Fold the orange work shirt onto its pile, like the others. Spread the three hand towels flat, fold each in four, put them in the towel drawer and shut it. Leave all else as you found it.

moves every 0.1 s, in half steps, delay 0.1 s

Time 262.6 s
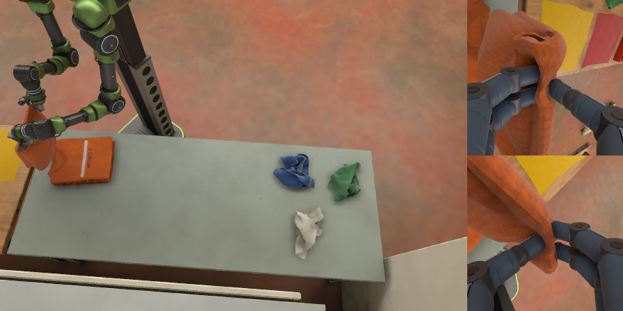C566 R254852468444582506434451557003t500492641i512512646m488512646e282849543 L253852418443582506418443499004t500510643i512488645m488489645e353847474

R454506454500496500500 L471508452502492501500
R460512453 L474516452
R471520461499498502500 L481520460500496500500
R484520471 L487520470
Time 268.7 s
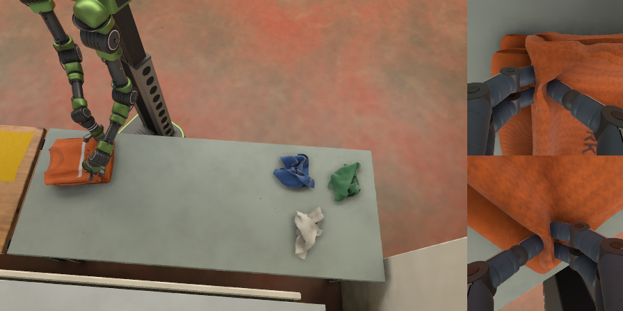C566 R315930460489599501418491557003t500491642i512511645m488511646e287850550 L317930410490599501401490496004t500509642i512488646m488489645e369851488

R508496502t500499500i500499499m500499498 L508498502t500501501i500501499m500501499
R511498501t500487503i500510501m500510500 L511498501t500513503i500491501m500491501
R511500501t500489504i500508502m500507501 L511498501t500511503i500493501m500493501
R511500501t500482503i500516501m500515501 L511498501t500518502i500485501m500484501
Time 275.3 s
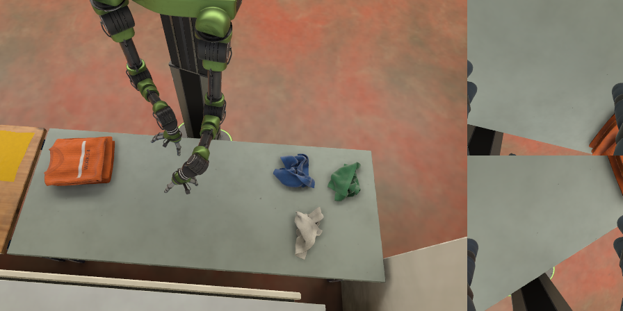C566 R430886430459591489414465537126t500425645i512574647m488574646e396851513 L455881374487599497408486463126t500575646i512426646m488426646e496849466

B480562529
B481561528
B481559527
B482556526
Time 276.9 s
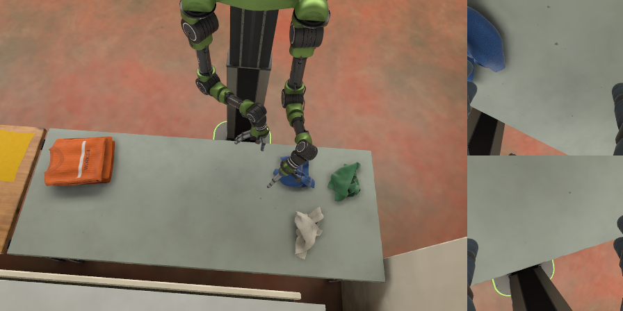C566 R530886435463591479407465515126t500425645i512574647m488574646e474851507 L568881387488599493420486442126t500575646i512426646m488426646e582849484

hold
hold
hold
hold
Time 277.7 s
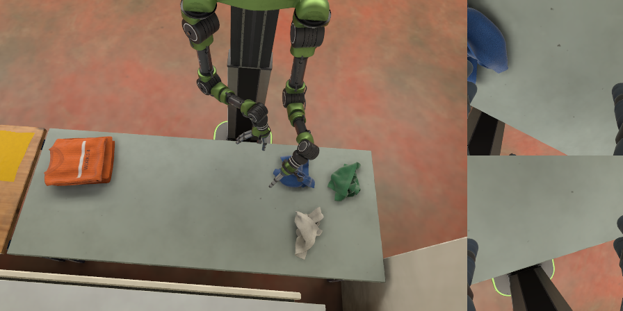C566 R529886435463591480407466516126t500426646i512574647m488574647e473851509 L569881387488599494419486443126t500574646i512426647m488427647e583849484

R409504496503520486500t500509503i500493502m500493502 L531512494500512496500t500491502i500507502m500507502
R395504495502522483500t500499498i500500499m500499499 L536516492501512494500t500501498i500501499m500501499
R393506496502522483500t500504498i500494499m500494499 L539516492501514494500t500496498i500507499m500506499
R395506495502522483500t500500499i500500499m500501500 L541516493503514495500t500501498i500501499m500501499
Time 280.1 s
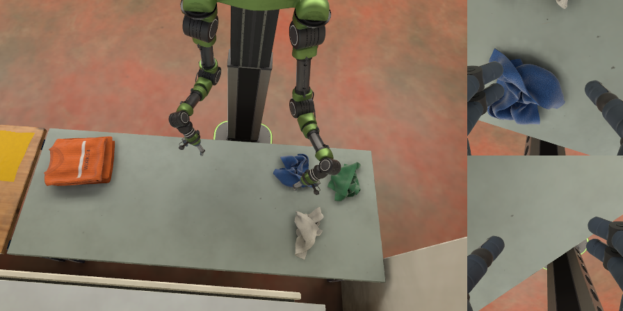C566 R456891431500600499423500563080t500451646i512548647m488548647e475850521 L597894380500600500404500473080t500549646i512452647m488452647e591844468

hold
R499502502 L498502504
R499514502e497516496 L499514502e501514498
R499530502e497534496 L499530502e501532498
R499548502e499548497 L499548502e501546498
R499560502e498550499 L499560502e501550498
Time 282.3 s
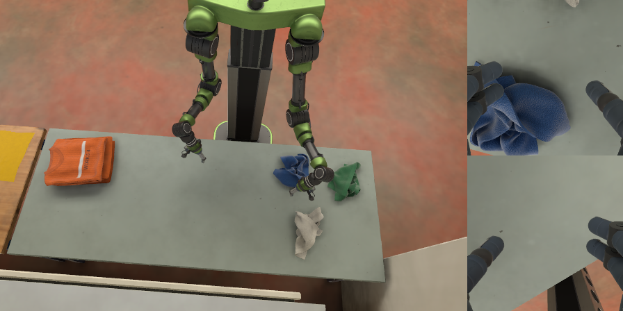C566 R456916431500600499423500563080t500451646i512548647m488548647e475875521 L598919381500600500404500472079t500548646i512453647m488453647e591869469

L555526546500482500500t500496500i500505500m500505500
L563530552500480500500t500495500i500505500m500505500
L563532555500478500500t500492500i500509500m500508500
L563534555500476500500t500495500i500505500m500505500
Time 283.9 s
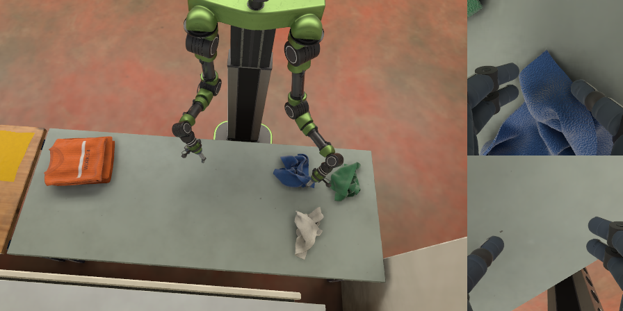C566 R456916431500600499423500563080t500451646i512548647m488548647e475875521 L622939401500600500419500442050t500534645i512468647m488467647e592873485

L497546505
L498544504
L498530504
L498514504
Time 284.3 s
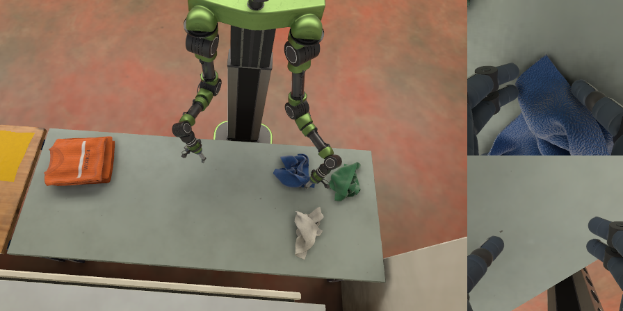C566 R456916431500600499423500563080t500451646i512548647m488548647e475875521 L622947402500600500418500442050t500534645i512467647m488467647e592873484

hold
hold
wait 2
Lt500499500i500501500m500501500
Lt500489498i500509498m500508499
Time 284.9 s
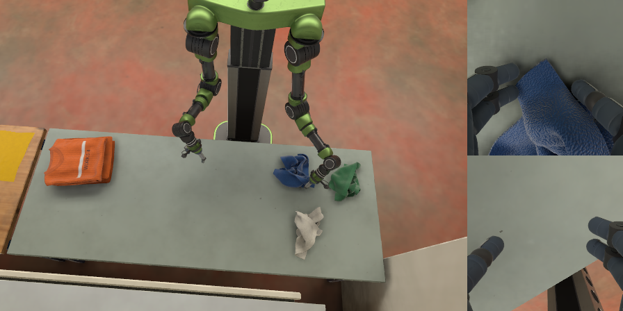C566 R456916431500600499423500563080t500451646i512548647m488548647e475875521 L622947402500600500418500442050t500534645i512468647m488467646e592873484

Lt500479495i500516497m500516497
Lt500475492i500520495m500520495
Lt500480493i500517496m500518496
L499500502t500491498i500510498m500510498
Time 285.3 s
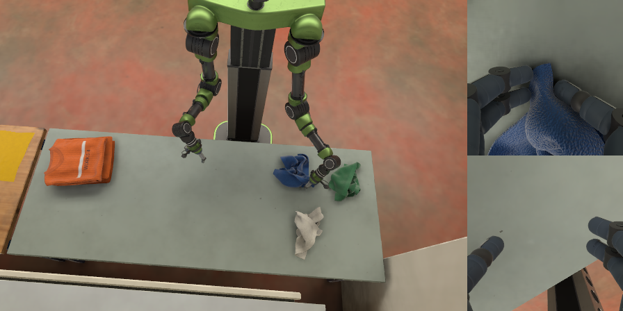C566 R456916431500600499423500563080t500451646i512548647m488548647e475875521 L622948402500600500418500442008t500511639i512486643m488485642e592873484

L499500502t500500503i500503501m500503501
L499502502t500505505i500499503m500499503
Lt500506504i500497502m500498502
L499502502t500505503i500498502m500498502
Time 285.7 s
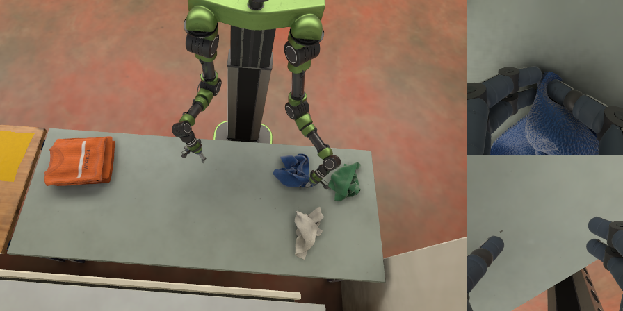C566 R456916431500600499423500563080t500451646i512548647m488548647e475875521 L622948402500600500419500442007t500511641i512487644m488486644e592873484

Lt500505503
Lt500505503i500498501m500498501
L499502502
Lt500508503i500496501m500496501
Lt500511503i500492501m500493501
L499502502t500513503i500491501m500492501
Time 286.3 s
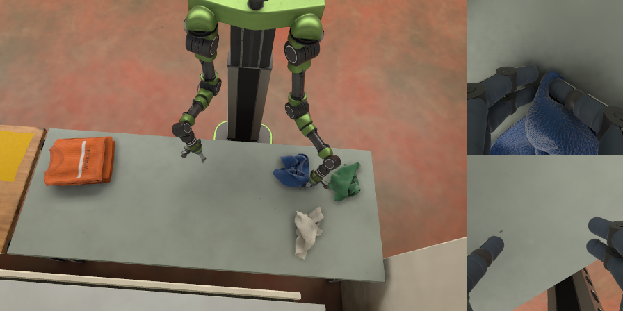C566 R456916431500600499423500563080t500451646i512548647m488548647e475875521 L622948402500600500419500442014t500514643i512483646m488483646e592873484

Lt500513503m500493501
Lt500512502
L498502504t500511502
Lt500510502
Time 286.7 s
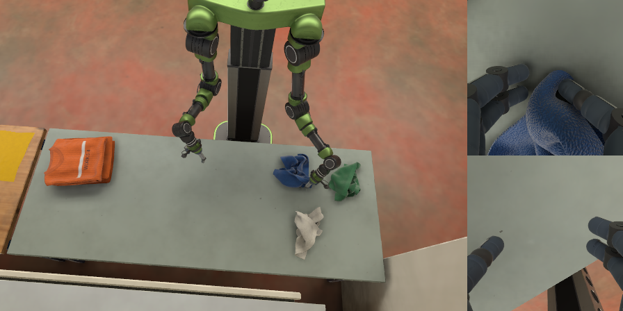C566 R456916431500600499423500563080t500451646i512548647m488548647e475875521 L622947402500600499419499442031t500524645i512476647m488476647e592873484

Lt500503501i500501500m500501500
Lt500492498i500506498m500506498
L498502504t500496500i500502500m500503500
Lt500492498i500506498m500507498
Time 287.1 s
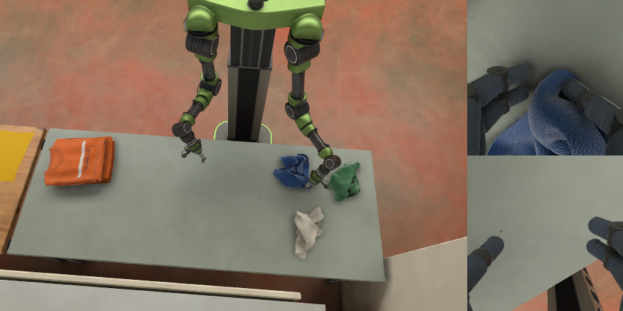C566 R456916431500600499423500563080t500451646i512548647m488548647e475875521 L621947402500600499419499442026t500522644i512479646m488479646e592873484

L501500503t500502501i500499501m500499501
L501502503t500499500i500501500m500501500
Lt500495499i500504499m500504499
Lt500493498i500506498m500506498
Lt500490497i500509498m500509498
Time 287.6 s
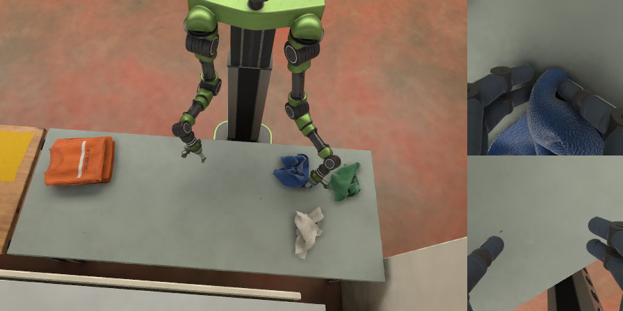C566 R456916431500600499423500563080t500451646i512548647m488548647e475875521 L621947402500600500419500442017t500517643i512483645m488483645e592873484

Lt500485494i500513496m500513496
Li500510497m500510497
L499500502t500493498i500506498m500506498
L499500502t500499501i500501501m500503500
L499502502t500502502i500499501m500501500
Lt500503503i500498502m500500501
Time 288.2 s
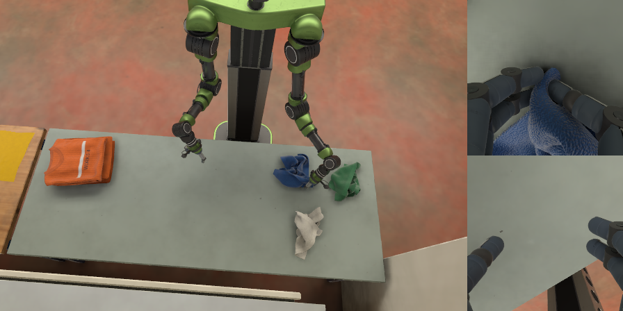C566 R456916431500600499423500563080t500451646i512548647m488548647e475875521 L622948402500600500419500442004t500510642i512490644m488488645e592873484

L499504502t500504502
Li500498502m500500501
L499502502t500504502
hold
Lt500504502i500498500m500499500
Lt500500503i500504501m500504501
L501502503
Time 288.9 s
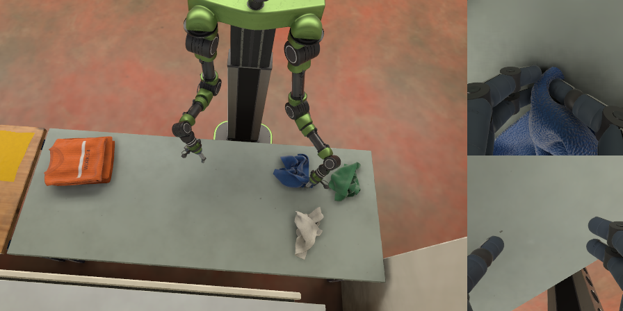C566 R456916431500600499423500563080t500451646i512548647m488548647e475875521 L621948402500600500419500442007t500512643i512488646m488487646e592873484

Lt500500502
Lt500497501i500506500m500506500
L501504503t500496500i500507499m500507499
Lt500501500i500507499m500508499
L500502504t500501500i500509499m500509499
Lt500493497i500509496m500509496
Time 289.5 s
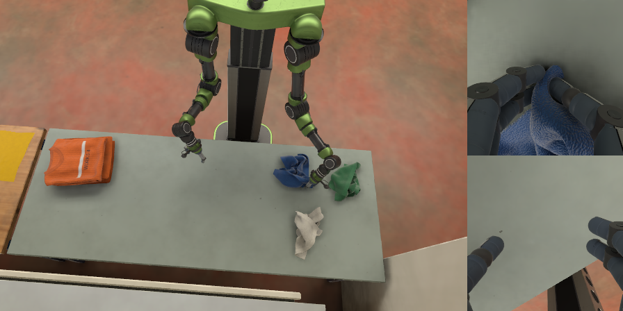C566 R456916431500600499423500563080t500451646i512548647m488548647e475875521 L622947402500600500418500442004t500512646i512492648m488490648e592873484

Lt500482492i500515492m500515492
Lt500472485i500521487m500522487
Lt500472485i500522487
L499500502m500522488
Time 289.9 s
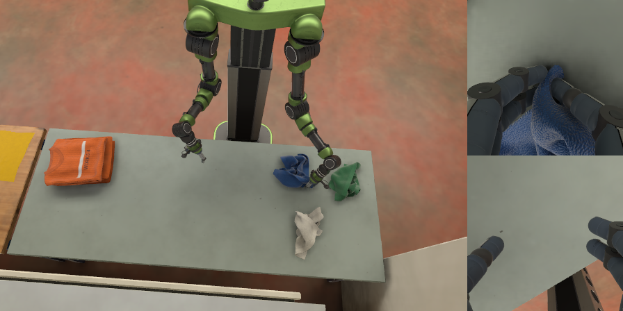C566 R456916431500600499423500563080t500451646i512548647m488548647e475875521 L622947402500600500419500442000t500510645i512493648m488493647e592873484

Lt500474486
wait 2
R493496501500502500500 L495482504498502499500
R485494499500504500500 L490460506494506499500
R474488497500506500500 L480432507488510500500
R465484497501508498500 L475410509484512500500
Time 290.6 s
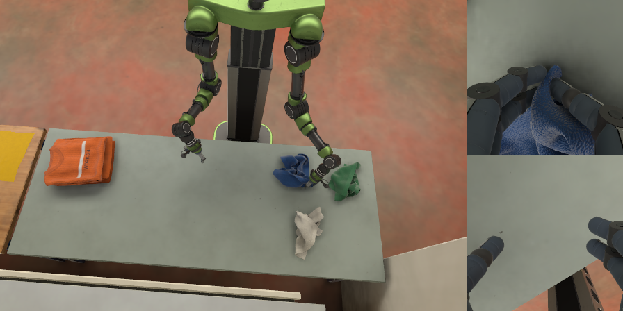C566 R454915431500600500424500564080t500451646i512548647m488548647e475875520 L621943402500600498417499444000t500510645i512493648m488493647e590874487

R459484496501510498500 L467398510481514501500
R460484494500510500500 L463394505481514501500
R460486494501510498500 L459396500482514499500
R460486494502510496500 L456398497480514498500
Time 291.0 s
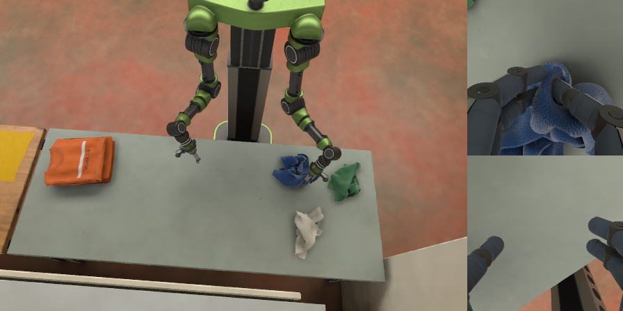C566 R448912430501600500427501569080t500451646i512548647m488548647e473876516 L615925403499599486413493451000t500510645i512493647m488493647e586875494

R460488494501510494500 L453400495479514497500
R460490494500510491500 L448402490479514497500
R460490494501510489500 L445406488479512497500
R460490494501512489500 L441408486479512497500
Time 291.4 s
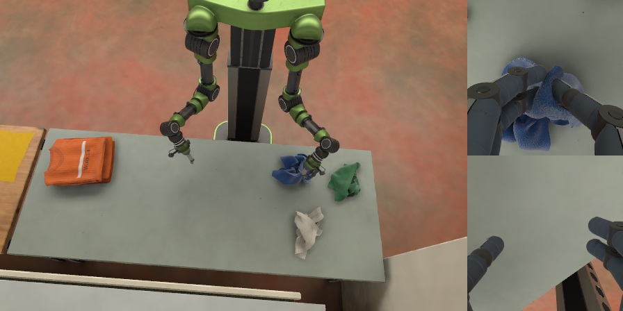C566 R441910428505600500432503573080t500451646i512548647m488548647e471876511 L606907401500596474409489460000t500510645i512493647m488493647e583876497

R461492492501512489500 L441408484479512497500
R463492493500512491500 L441408484477512496500
R463492493499510490500 L441410484477512496500
R463492493499510490500 L441410484479512497500
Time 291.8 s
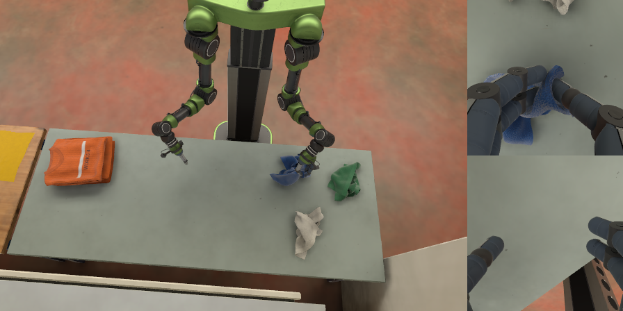C566 R434909427512599500438507578080t500451646i512548647m488548647e467875506 L596891397500592461406486468000t500510645i512493647m488493647e582876499

R462492495501510489500 L442410482479512497500
R462492495501510489500 L442410482478512499500
R463492493501512489500 L439412483476512498500
R465492492501512489500 L437412482477512496500
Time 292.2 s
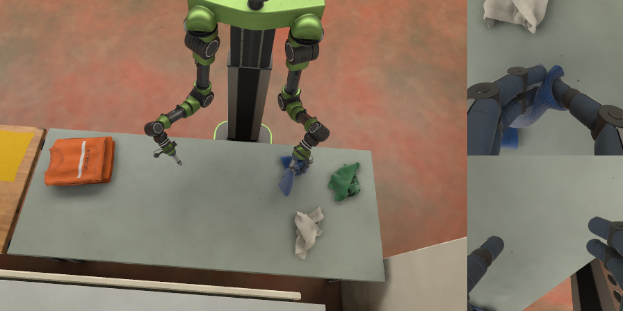C566 R427908425519598500443511582080t500451646i512548647m488548647e462875502 L585875394498586449404484477000t500510644i512493647m488493647e583875496

R467492493501512489500 L432416483477512496500
R469492494500510488500 L430420482479512497500
R472492494501510489500 L425424484480510496500
R475492491501510489500 L420428484482508495500
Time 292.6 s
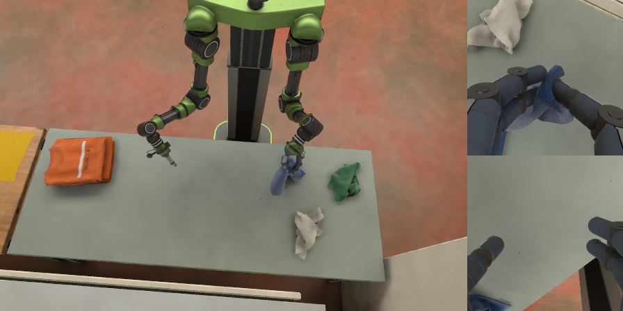C566 R421907424526597499450514586080t500451646i512548647m488548647e458874498 L572860390496578438402484486000t500510644i512493647m488493647e582875491

R480492491501508489500 L414432483484508496500
R482492490502508488500 L411438483486506497500
R484492491502508488500 L409442482487506495500
R486492492504508489500 L408446484487506495500
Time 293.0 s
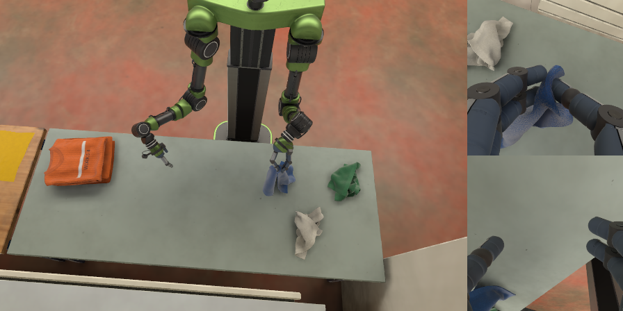C566 R418905422533595499456517588080t500451646i512548647m488548647e453873495 L557848386496572431401486491000t500510644i512493647m488493647e579874483

R486494492503508490500 L406446485487506495500
R489494492502508488500 L406446485485506494500
R487492491502508488500 L406446485485506494500
R489492492502508488500 L406448485487508495500
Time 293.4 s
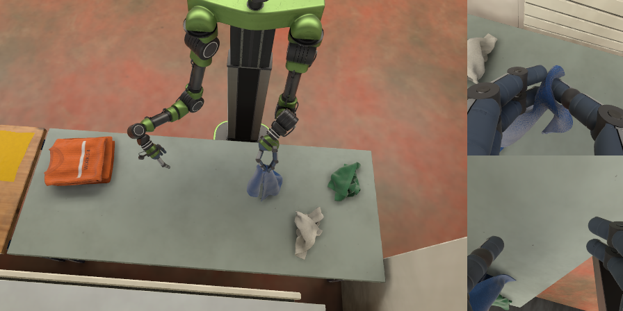C566 R415904420540592499462518591080t500451646i512548647m488548647e450871493 L540838383496566425401490496000t500510644i512493647m488493647e572871475

R489492492501508489500 L407448483487508495500
R489494492501508489500 L408446484487506495500
R489494492504508489500 L408446484485506494500
R489492492504508489500 L407446486485506494500
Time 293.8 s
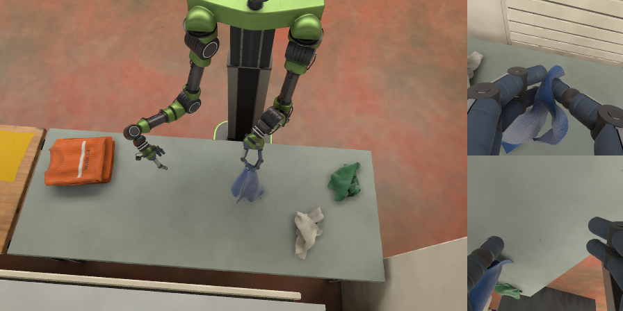C566 R413904418546589498468519593080t500451646i512548647m488548647e446870491 L522829379496560420400493500000t500509644i512493647m488493647e563867467

R489492492504508489500 L408446484487506495500
R489492492501508489500 L408448484487506495500
R489492492501508489500 L408448484487506495500
R489492492501508489500 L410448485487506495500
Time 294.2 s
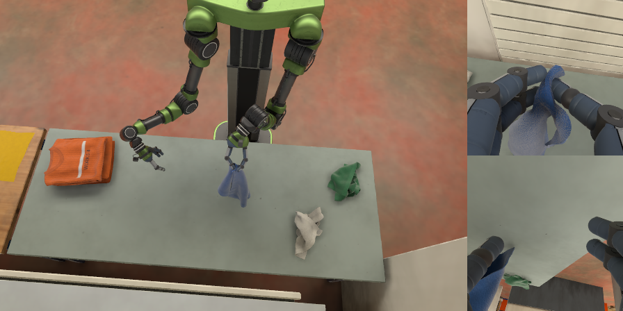C566 R410902416552585497474519595080t500451646i512548647m488548647e443869488 L505820376495554416400497504000t500509644i512493647m488493647e552861461

R490494492503508490500 L424454488489506496500
R494494494502506492500 L443464492490506497500
R498496499 L468480496
L488490500
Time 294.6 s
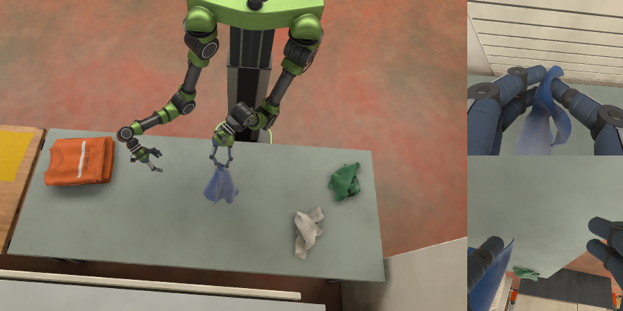C566 R408902414557582496479519596080t500451646i512548647m488548647e441867487 L492812373494548413400500507000t500509644i512493647m488493647e544856458

hold
R504498502
hold
hold
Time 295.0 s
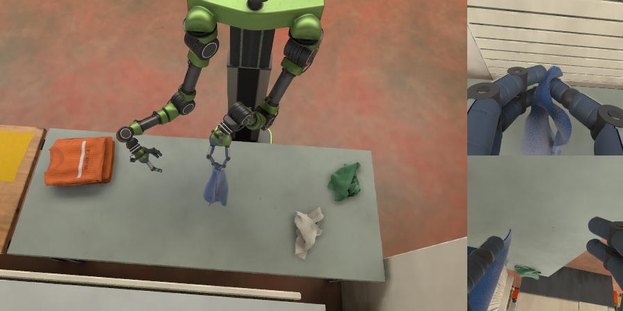C566 R409901414557582496479519596080t500451646i512548647m488548647e441867487 L491812373493548412400500508000t500509644i512493647m488493647e544856458

hold
L505498503
R504496502
hold
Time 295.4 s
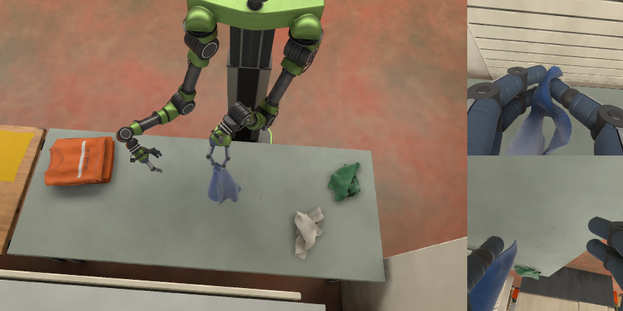C566 R408902414557582496479519596080t500451646i512548647m488548647e441867487 L491812373493548412400500508000t500509644i512493647m488493647e544856458

L505498503
hold
hold
hold
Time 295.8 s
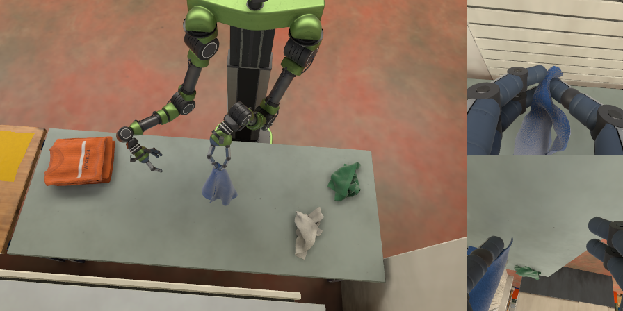C566 R409901414557582496479519596080t500451646i512548647m488548647e441867487 L491812373493548412400500508000t500509644i512493647m488493647e544856458

hold
hold
hold
hold
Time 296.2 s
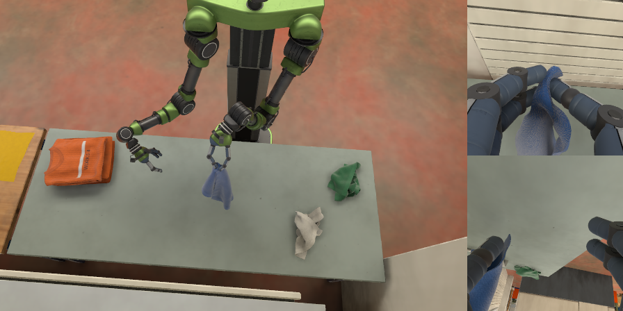C566 R409901414557582496479519596080t500451646i512548647m488548647e441867487 L491812373493548412400500508000t500509644i512493647m488493647e544856458

hold
hold
hold
hold
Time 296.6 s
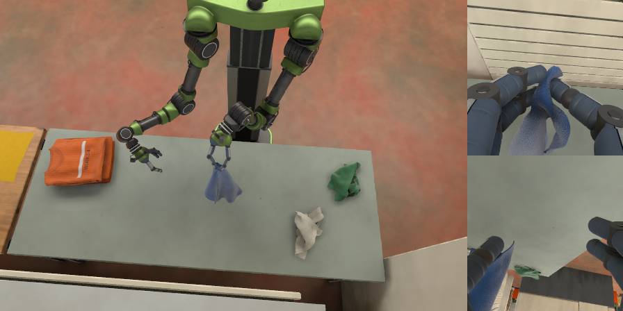C566 R409901414557582496479519596080t500451646i512548647m488548647e441867487 L491812373493548412400500508000t500509644i512493647m488493647e544856458

hold
hold
hold
hold
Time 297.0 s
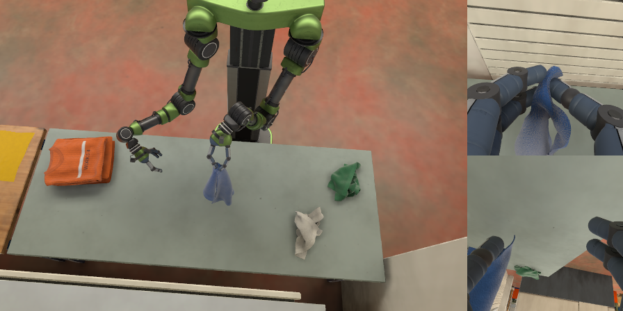C566 R409901414557582496479519596080t500451646i512548647m488548647e441867487 L491812373493548412400500508000t500509644i512493647m488493647e544856458

hold
hold
hold
hold
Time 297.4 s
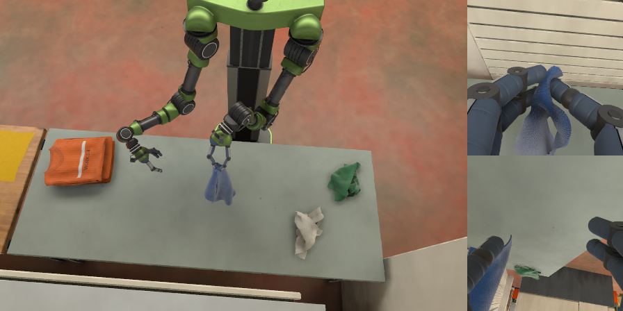C566 R409901414557582496479519596080t500451646i512548647m488548647e441867487 L491812373493548412400500508000t500509644i512493647m488493647e544856458

hold
hold
hold
hold
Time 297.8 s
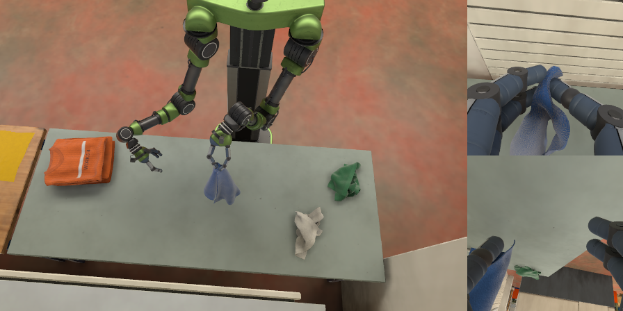C566 R409901414557582496479519596080t500451646i512548647m488548647e441867487 L491812373493548412400500508000t500509644i512493647m488493647e544856458

hold
hold
hold
hold
